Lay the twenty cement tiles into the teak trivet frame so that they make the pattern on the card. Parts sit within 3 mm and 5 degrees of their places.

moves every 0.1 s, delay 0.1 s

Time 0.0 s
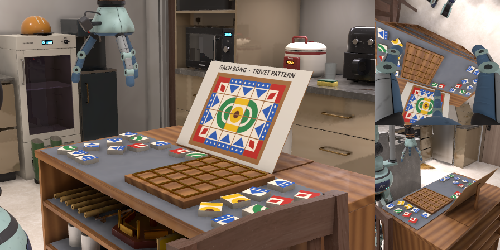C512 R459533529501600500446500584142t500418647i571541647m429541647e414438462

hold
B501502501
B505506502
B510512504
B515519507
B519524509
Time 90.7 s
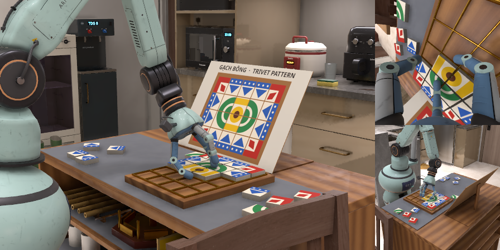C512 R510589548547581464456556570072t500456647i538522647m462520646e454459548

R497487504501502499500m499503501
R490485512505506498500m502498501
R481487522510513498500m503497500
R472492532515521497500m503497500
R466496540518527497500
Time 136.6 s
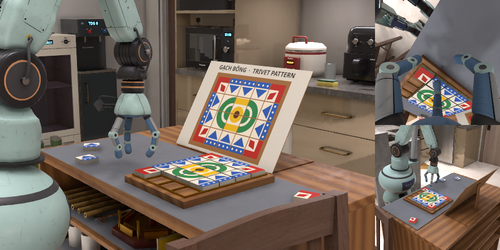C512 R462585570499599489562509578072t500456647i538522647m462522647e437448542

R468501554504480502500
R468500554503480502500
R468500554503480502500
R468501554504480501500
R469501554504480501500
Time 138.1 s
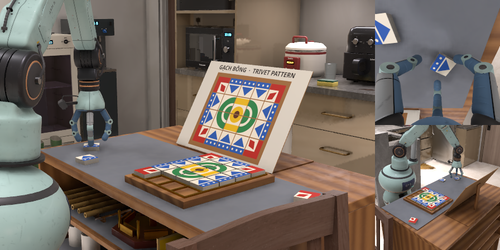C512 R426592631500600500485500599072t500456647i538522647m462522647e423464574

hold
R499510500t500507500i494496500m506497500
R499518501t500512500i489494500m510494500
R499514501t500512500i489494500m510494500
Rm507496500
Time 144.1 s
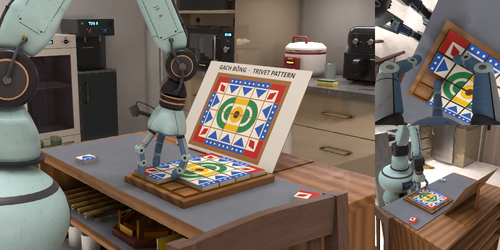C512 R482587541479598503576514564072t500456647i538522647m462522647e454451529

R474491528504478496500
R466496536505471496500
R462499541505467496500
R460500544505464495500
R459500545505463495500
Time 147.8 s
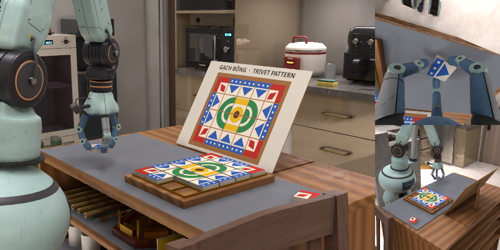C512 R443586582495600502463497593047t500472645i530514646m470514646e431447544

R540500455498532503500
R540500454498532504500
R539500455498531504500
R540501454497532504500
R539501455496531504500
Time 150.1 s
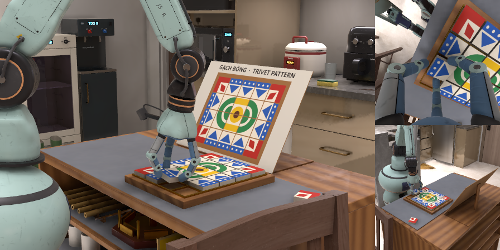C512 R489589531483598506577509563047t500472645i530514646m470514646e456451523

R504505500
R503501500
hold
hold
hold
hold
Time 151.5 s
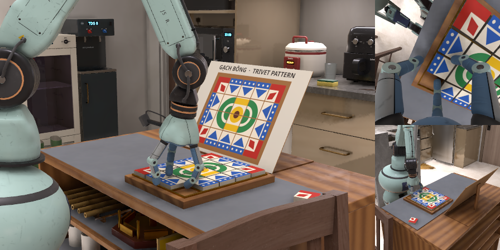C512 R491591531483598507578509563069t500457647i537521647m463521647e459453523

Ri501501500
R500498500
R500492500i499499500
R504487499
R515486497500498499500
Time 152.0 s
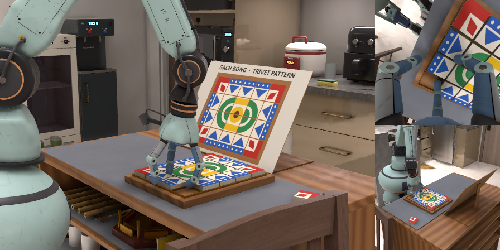C512 R491590531483598507578509563072t500456647i539523647m462522646e458453523

R529490495500496498500
R542494493500495497500
R551498491500494497500
R557500489499492496500
R559500489499492495500
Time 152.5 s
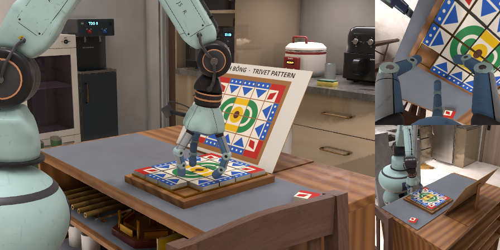C512 R508585528487599506573506568072t500456647i538522647m462522646e462455522

R560500489499492495500
R560501489499492495500
R561501489499492495500
R559501490499493495500
R555502490499493496500
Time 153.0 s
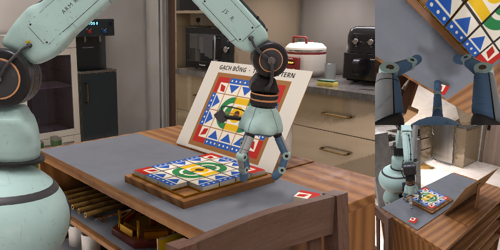C512 R541585522493600502562502578072t500456647i538522647m462522646e477468519

R548505491499494496500
R538512493499495496500
R526516496499496497500
R514516498499497497500
R505512500500498498500
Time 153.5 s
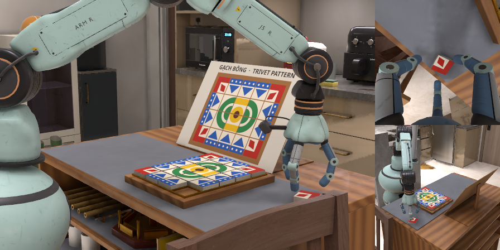C512 R564589518498600500554501584072t500456647i538522647m462522646e489485517

R501507500
hold
R500500500
hold
hold
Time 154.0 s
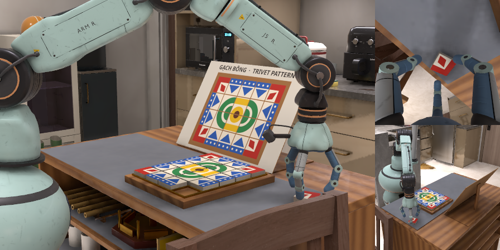C512 R565592518500600500552500585072t500456647i538522647m462522646e490487517

R499509501500499500500t500504500i497498500m503498500
R498516502500498500500t500512500i489494500m510494500
R499513502t500512500m510494500
Rt500512500i489494500m510494500
Rt500502499i497498499m502499499
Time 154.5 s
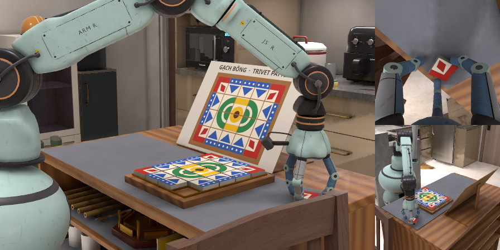C512 R565597519500600500551500586055t500465647i531518647m469518647e491489517

Rt500502498i493497497m506497498
R500495499t500502498i492496496m508497497
R499487500500501500500
R493480501501508499500i493498498m508497498
R485478502501517499500
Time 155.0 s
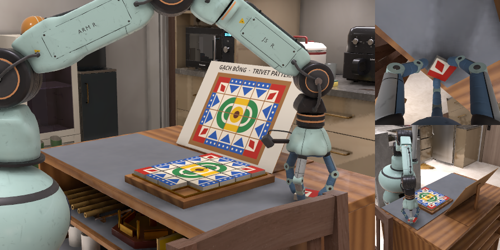C512 R565594518500600500551500586048t500471645i529514646m469516646e491487517

R471481502502527500500
R459487504503534500500
R451493505504540501500
R448497505505542502500
R446499505505543502500
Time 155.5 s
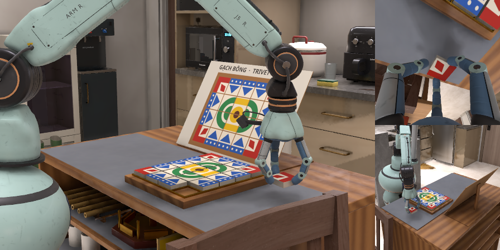C512 R545586520502600505591496541047t500471645i529514646m469515646e475466518

R446499505505543502500
R445499505505543503500
R447500505506542504500
R449500505506540505500
R454500504505536505500
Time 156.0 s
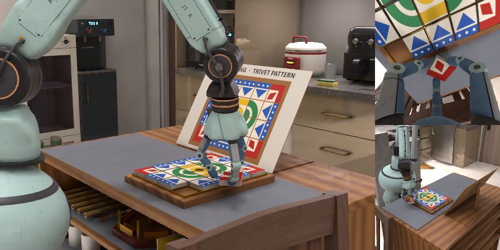C512 R519586523506599512595498470047t500471645i529514646m469515646e463455518

R461500503505530504500
R469500503504524504500
R478500502503518503500
R486500501502512502500
R492500500
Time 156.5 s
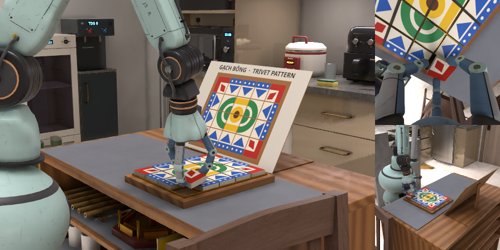C512 R499586524507598517567508426047t500471645i529514646m469515646e453449518

R497500500500501501500
hold
R501500500500500500500
R500500500
hold
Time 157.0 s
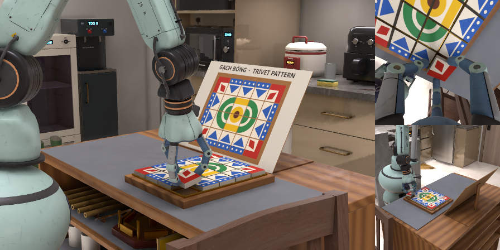C512 R497586524507598517563509423047t500471645i529514646m469515646e452448517

hold
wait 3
R500508500500501500500
R500515499499502500500
R500513497
R500506496
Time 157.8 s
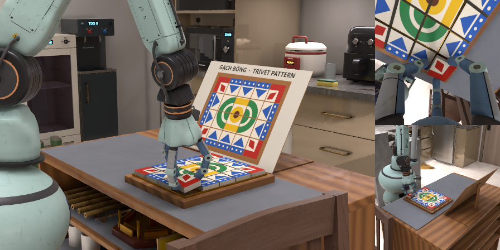C512 R497590524507598517562509422047t500471645i529514646m469515646e455450518

hold
hold
hold
hold
hold
Ri492499498
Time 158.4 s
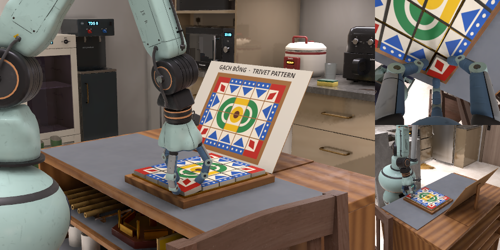C512 R497591523507598516562509422046t500471645i530513646m470514646e456451517

Rt500498501i494500499m505501499
Rt500492501i500504500m499504500
Rt500487502i506507501m493507501
Rt500487501i508508501m492508501
Ri508509501m492506501
Ri508508500m496503500
hold
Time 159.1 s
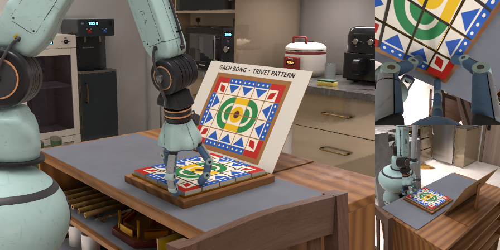C512 R497591523507598516562509422068t500458646i536520647m463521647e456451517

Ri504504500
R500497500i500499500
R500491500i498498500
R501487500497500502500i497497500
R502486500491500505500
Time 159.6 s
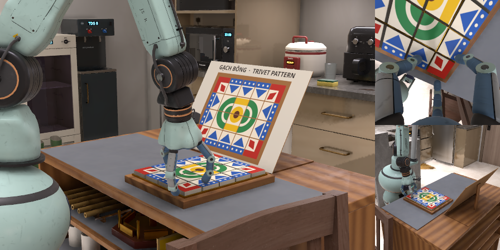C512 R497589523507598516562509422073t500456646i540524646m462522647e455450517

R504489500489499505500
R505495499490500504500
R504499499493500503500
hold
R500500500499500500500
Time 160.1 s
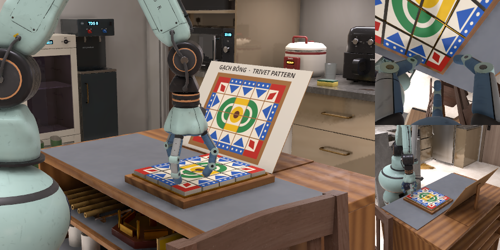C512 R499585522500600501562500421072t500456646i538522646m462522647e452449521

hold
hold
R500499500
R500494500
R500486500
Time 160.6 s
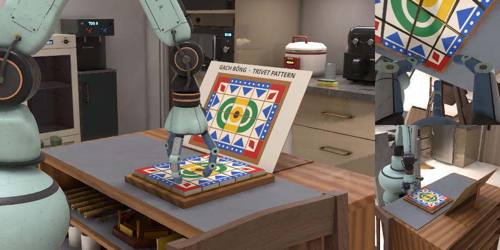C512 R499584522500600500562500421072t500456646i538522646m462522647e452449521

R501476500
R501467498
R503457494
R506454489
R510465482
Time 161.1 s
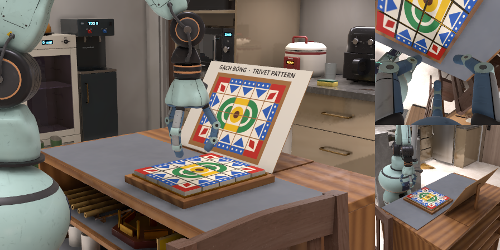C512 R500567521501600500562500421072t500456646i538522646m462522647e440443519

R512480477
R511493479
R508499485
R504500492
R502500497
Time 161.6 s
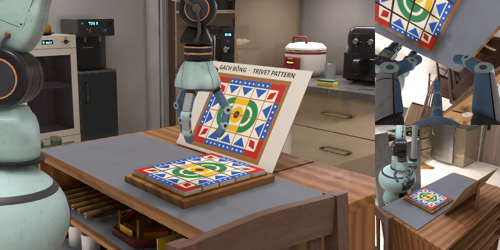C512 R505559511500600500562500421072t500456646i538522646m462522647e438442516

hold
R500500500
hold
hold
hold
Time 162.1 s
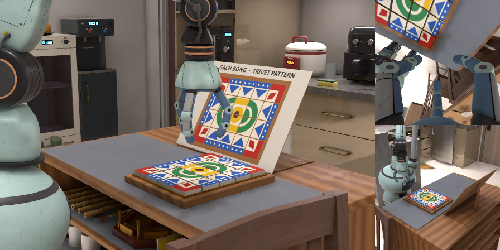C512 R505559511500600500562500421072t500456646i538522646m462522647e438442516

hold
hold
hold
hold
hold
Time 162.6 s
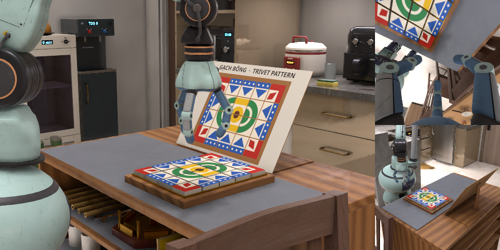C512 R505559511500600500562500421072t500456646i538522646m462522647e438442516

done
